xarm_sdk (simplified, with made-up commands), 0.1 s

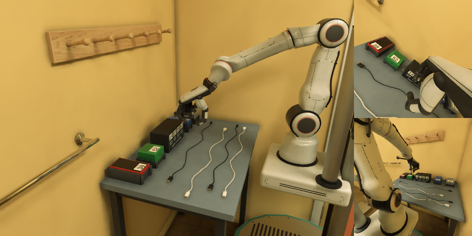R 518 132 160, 0 -2 -100, 99 13 -1, 25, tips 22 31 160, 24 93 157, 8 62 105, -14 57 94, -30 55 85. Base. Camera 70 1157 620, 42 -83 -36, -89 -45 -2
arm.set_servo_cartesian([517.7, 131.7, 159.6, -179.6, 1.0, 97.7])
arm.set_gripper_position(157)
arm.move_thumb(22.4, 30.8, 160.3)
arm.move_index(24.4, 92.9, 156.6)
arm.move_middle(8.5, 61.6, 105.3)
arm.move_ring(-13.9, 57.0, 94.0)
arm.move_little(-30.2, 55.5, 84.6)
base.move(0.0, 0.0, 0.0)

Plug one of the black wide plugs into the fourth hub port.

arm.set_servo_cartesian([516.1, 176.8, 136.0, -179.8, 0.5, 99.2])
arm.set_gripper_position(105)
arm.move_thumb(24.4, 39.8, 154.3)
arm.move_index(24.6, 91.3, 156.5)
arm.move_middle(8.4, 61.9, 105.4)
arm.move_ring(-13.9, 57.2, 93.9)
arm.move_little(-29.9, 55.4, 84.5)
base.move(-0.2, 0.2, 0.0)
